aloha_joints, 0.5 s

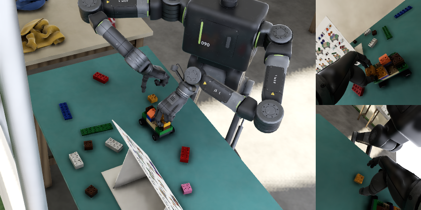R joints 85 65 -103 134 111 -73 -88, 200 -201 81, 0 0 -100, -85 53 0, 80, tips 15 -1 124, 24 94 126, 6 95 125, -10 40 66, -21 39 60. L joints 73 16 -90 120 34 -84 74, 366 -71 90, 1 -1 -100, -87 48 -2, 25, tips 15 -25 124, 24 -65 125, 6 -66 125, -10 -43 56, -22 -41 51. Torso joints 259. Base. Camera 1529 339 1341, -68 -26 -69, -43 90 8
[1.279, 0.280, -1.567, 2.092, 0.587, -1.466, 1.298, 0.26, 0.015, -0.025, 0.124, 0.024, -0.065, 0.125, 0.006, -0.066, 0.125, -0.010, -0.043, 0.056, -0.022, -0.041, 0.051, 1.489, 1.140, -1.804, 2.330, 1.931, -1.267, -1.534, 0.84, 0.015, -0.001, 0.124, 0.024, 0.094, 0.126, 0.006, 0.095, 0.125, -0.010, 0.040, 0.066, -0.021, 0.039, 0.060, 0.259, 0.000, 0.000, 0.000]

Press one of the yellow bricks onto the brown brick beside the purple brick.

[1.300, 0.270, -1.573, 2.092, 0.610, -1.475, 1.309, 0.30, 0.015, -0.024, 0.124, 0.024, -0.066, 0.125, 0.006, -0.067, 0.125, -0.010, -0.042, 0.056, -0.021, -0.041, 0.051, 1.451, 1.127, -1.824, 2.310, 1.887, -1.238, -1.551, 0.51, 0.015, 0.015, 0.124, 0.024, 0.079, 0.125, 0.006, 0.079, 0.125, -0.010, 0.040, 0.066, -0.021, 0.039, 0.060, 0.257, 0.000, 0.000, 0.000]
